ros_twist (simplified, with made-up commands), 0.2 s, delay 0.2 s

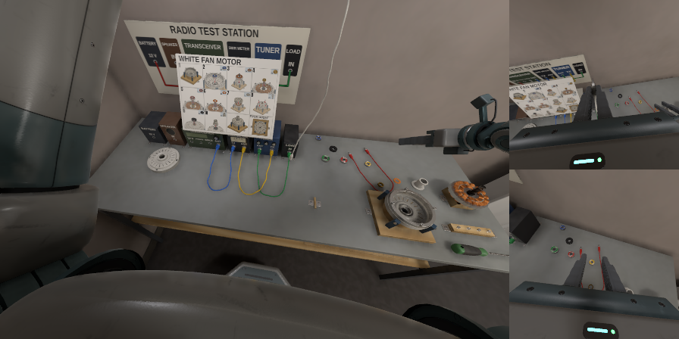R 645 -470 230, 65 12 -75, 18 -98 0, 37. L 656 -108 601, 68 0 -74, -1 -100 -1, 11. Base. Camera 128 8 662, 58 9 -81, 15 -99 0

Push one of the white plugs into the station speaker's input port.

right_twist: {linear: {x: 0.000, y: 0.000, z: 0.000}, angular: {x: 0.00, y: 0.00, z: 0.00}}
right_gripper: {position: 0.037}
left_twist: {linear: {x: 0.000, y: 0.000, z: 0.000}, angular: {x: 0.00, y: 0.00, z: 0.00}}
left_gripper: {position: 0.000}
cmd_vel: {linear: {x: 0.000, y: 0.000}, angular: {z: 0.00}}
